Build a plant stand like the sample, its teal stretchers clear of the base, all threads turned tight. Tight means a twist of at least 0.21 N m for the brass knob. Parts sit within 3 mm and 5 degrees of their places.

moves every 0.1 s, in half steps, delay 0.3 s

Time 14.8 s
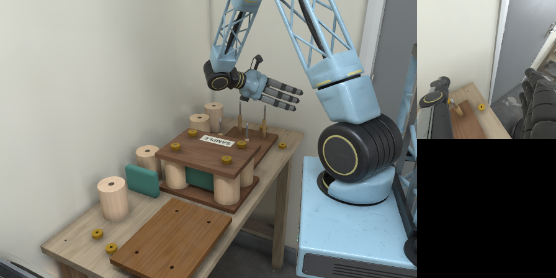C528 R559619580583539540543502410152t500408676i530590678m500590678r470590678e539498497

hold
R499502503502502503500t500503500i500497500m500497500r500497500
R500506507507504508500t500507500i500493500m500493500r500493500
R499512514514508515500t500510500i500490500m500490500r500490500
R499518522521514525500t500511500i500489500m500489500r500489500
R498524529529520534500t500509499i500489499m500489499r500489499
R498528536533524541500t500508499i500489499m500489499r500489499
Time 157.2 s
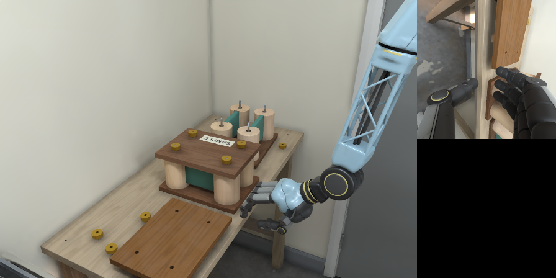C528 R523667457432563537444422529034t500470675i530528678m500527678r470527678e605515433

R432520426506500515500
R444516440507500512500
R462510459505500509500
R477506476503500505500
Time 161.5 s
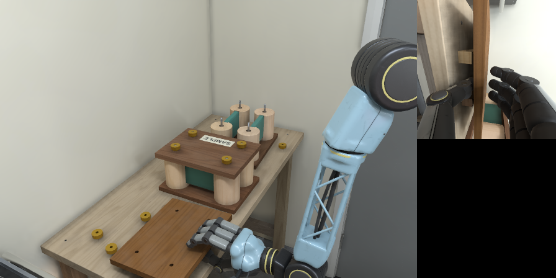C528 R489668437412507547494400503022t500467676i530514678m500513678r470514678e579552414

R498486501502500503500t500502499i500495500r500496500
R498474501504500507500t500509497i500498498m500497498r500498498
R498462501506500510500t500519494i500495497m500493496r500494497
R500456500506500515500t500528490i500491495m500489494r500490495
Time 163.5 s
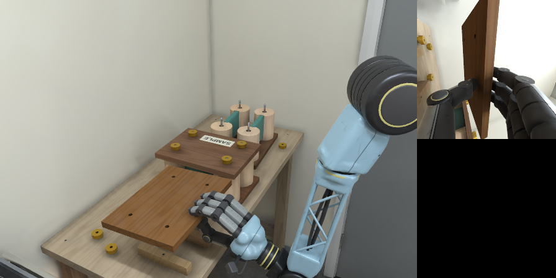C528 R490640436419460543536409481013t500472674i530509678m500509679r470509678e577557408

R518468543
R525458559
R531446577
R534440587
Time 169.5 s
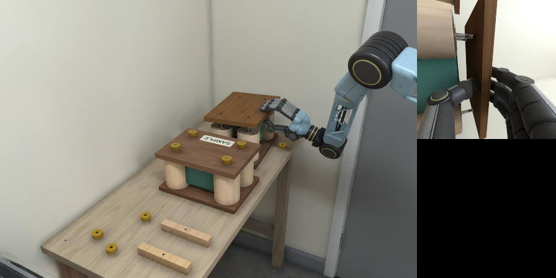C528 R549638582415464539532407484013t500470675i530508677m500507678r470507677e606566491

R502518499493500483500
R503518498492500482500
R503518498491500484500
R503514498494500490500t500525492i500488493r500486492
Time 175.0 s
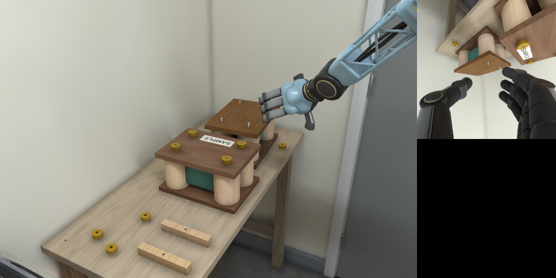C528 R550618524467566567409496459061t500457676i530541678m500541678r470541678e618501397

R491564385467466459500
R492568387465464465500
R491572389465464472500
R492576391463464476500
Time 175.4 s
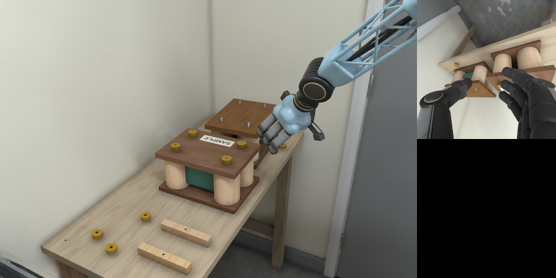C528 R549630499483586548421517441061t500457676i530541678m500541678r470541678e622497401

R494580395463464480500
R494584399462464483500
R495584408467466487500
R496576421469470490500
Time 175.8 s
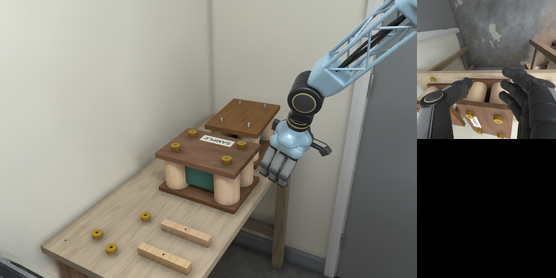C528 R548645476492597524443516420061t500457676i530541678m500541678r470541678e621498414

R497558444476478495500e474528547
R498538464483486498500
R498520480491492501500
R499508494
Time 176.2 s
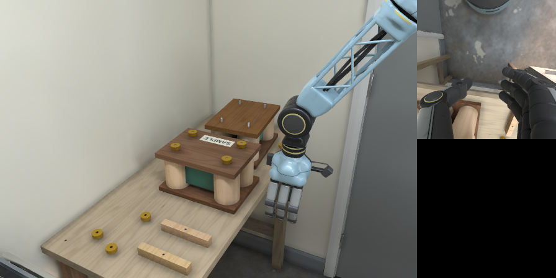C528 R547661458499600503463502407061t500457676i530541678m500541678r470541678e615504424

hold
hold
hold
R500494500
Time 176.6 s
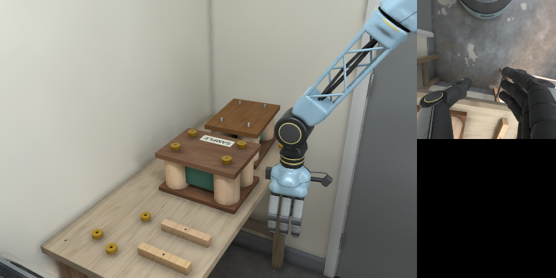C528 R547664454499600498468497405061t500457676i530541678m500541678r470541678e614505426

R500482500e500484500
R500466500e497468499
R500452500e500454500
R500444500e504450500
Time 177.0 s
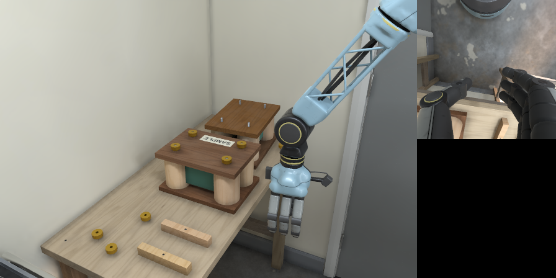C528 R547663454499600497468497405061t500457676i530541678m500541678r470541678e614504427

R500448500e502452499
R500452500e500454500
R500458500e498458501
R500458500e498458501
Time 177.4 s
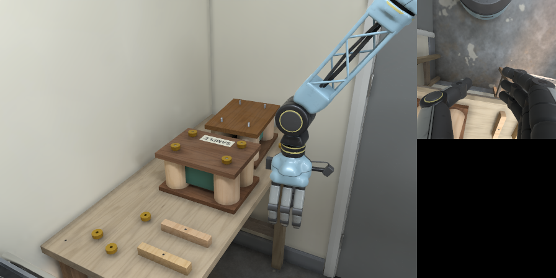C528 R547652454499600497468497405061t500457676i530541678m500541678r470541678e615494426

R500454500e500456500
R500454500e500456500
R500454500e500456500
R501460502e496458500
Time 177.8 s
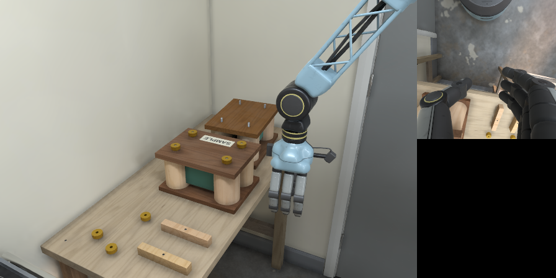C528 R547643454499600497468497405061t500457676i530541678m500541678r470541678e615485426

R500468500e490462503
R500484500
hold
hold
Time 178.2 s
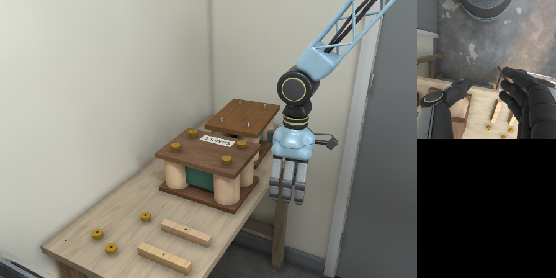C528 R547636454499600497468497405061t500457676i530541678m500541678r470541678e614476426

hold
hold
hold
B503500500
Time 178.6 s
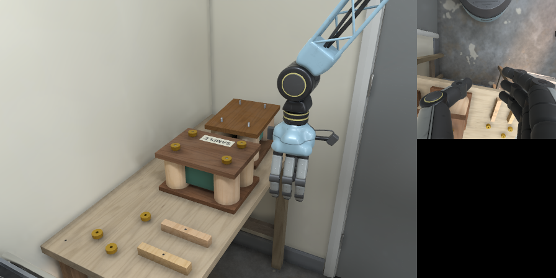C528 R547635454499600497468497405061t500457676i530541678m500541678r470541678e614475427

B510500500
B520500500
B530500500
B540500500
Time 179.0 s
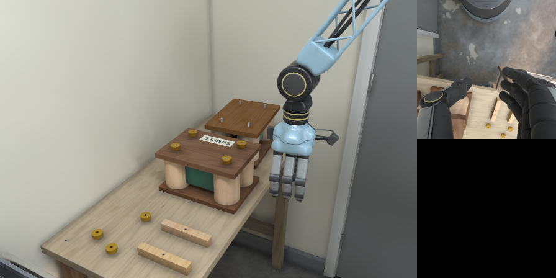C528 R546634455499600498468497405061t500457676i530541678m500541678r470541678e613475427

B548500500
B555500501
B561500501
B567500501
